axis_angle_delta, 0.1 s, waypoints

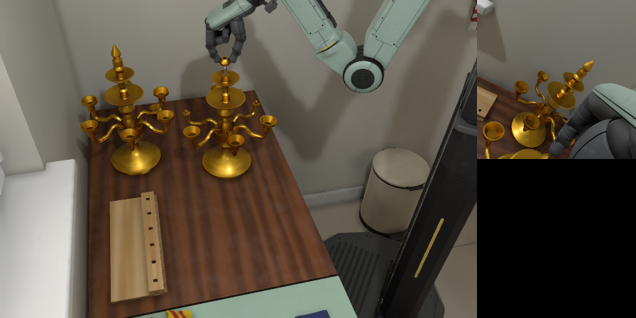R 528 143 382, 0 1 -100, 91 42 0, 10, tips 20 35 149, 21 75 150, 9 54 76, -13 51 67. Base. Camera 12 1094 1009, 33 -66 -68, -89 -45 0

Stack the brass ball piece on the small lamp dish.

position: 0.0 0.0 -0.3; gripper: 0.0; thumb: 0.2 1.3 -0.3; index: 0.2 -1.3 -0.4; middle: 0.0 -0.1 0.1; ring: 0.0 -0.1 0.0
base: 0.0 0.0 0.0
